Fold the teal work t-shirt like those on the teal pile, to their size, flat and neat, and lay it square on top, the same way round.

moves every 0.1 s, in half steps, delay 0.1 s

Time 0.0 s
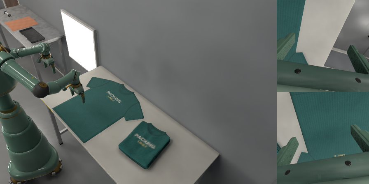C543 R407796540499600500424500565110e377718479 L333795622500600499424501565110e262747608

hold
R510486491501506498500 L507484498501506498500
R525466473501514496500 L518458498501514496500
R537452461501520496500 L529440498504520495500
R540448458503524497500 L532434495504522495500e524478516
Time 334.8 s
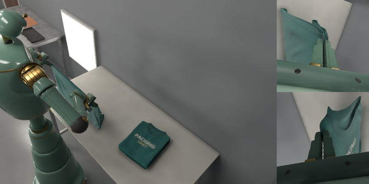C543 R444789516543580542443560445004e440726426 L334789629543580542558440555004e253700608

R466542465493500506500 L464542465493500506500
R464544465493500508500e492504493 L464542467493500508500
R466542467493500508500e493504495 L463542468493500508500
R467540468493500508500 L467540470495500509500
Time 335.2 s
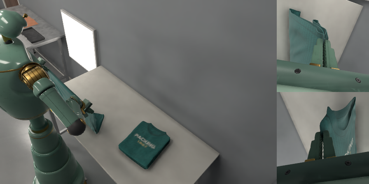C543 R436798509539583538440555442004e437728423 L327798622540583538560445558004e252702606

R469536469493500506500 L469536471495500509500
R475528475494500504500 L475528477495500507500
R483520483496500505500 L481518484496500505500
R493510491 L491510490
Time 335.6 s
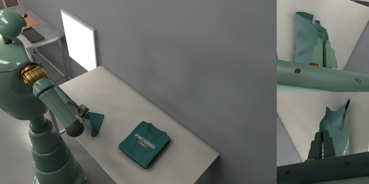C543 R430806503536587535438550440004e435729422 L320805616535587535563450560004e252705604

hold
hold
L499498502
hold
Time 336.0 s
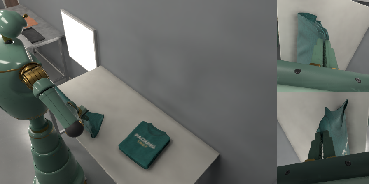C543 R429807502534588534437548439004e435729422 L319807615535588534563452561004e251705604

hold
hold
hold
hold
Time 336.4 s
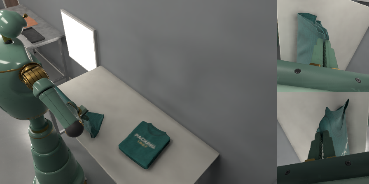C543 R429807502534588534437548439004e435729422 L319807615535587534563452561004e251705604

hold
hold
hold
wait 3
R504504506497500501500 L502506505497498501500
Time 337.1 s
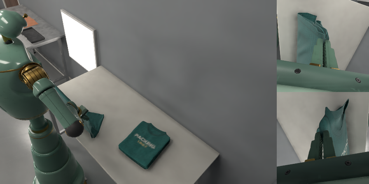C543 R429807502534588534437548439004e435729422 L319807615535587534563452561004e251705604

R508512512495500502500 L506514511496498505500
R515520521494500504500 L510524519493498506500
R520524525493500506500 L513530522493498508500
R524528527491500507500 L517534524492498510500
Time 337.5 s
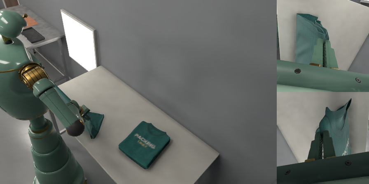C543 R431810505532589531436545438004e435731424 L321810618532590531564455563004e253708604

R524530527491498507500 L518534524492500510500
R523532524493500508500 L520532525492500510500
R524534522493500508500 L521532523492500510500
R524534522492500510500 L524532522493498508500
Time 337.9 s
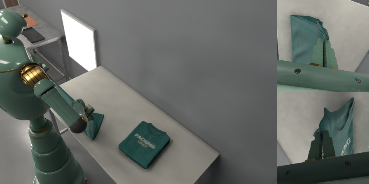C543 R436817510527593526434538435004e437734432 L325818623526593526566463565004e258715605

R526534521490500509500 L522532521493498508500
R526532521490500509500 L522532521490500509500
R526532521491500507500 L522532521490500509500
R524532522493500508500 L524532522492500510500
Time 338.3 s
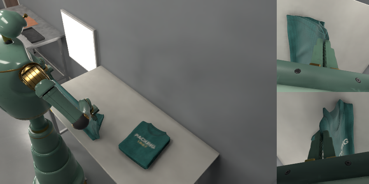C543 R441824515521596520432529432004e438737440 L330825627521596520568471568004e265722606

R524532520493502508500 L522532521493500508500
R526532521493502508500 L522532521493500508500
R524532520490500509500 L521532523492500510500
R522532521490500509500 L521530523492500510500
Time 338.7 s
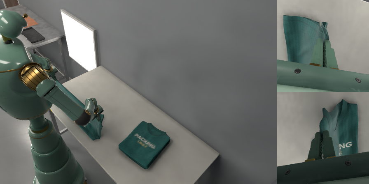C543 R446831520515598515430521432004e438739449 L335832632515598514569479569004e275728607

R522530521493500508500 L520528521493498508500
R519524516494500504500 L518524515495498507500
R513516510497500503500 L513516511498500506500
R507508505497500501500 L504508506
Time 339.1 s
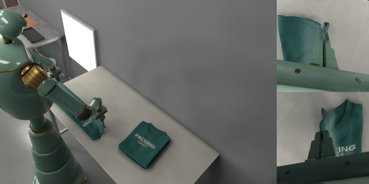C543 R450837524510599509430514430004e438741459 L339838636510599509570486570004e285733607

hold
L498498499500500500500
R498498499500500500500
hold
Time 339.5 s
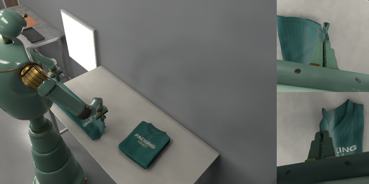C543 R451838524510599509430513430004e437741461 L340838636510599509570487570004e287734606

L500500500
hold
R501500498
hold
R501498498e508502497 Le496502505
Re511506494 L497498501e491504507
Re510510491 Le489508506
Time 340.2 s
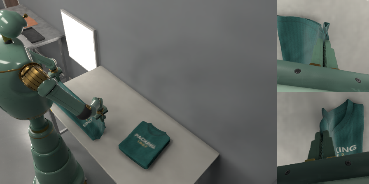C543 R451838524510599509429513430004e438741461 L340838636510599509570487570004e287734607

Re507512492 Le489508506
Re508514490 L500498500e489510506
Re511516489 Le488510508
Re513518488 Le486512509
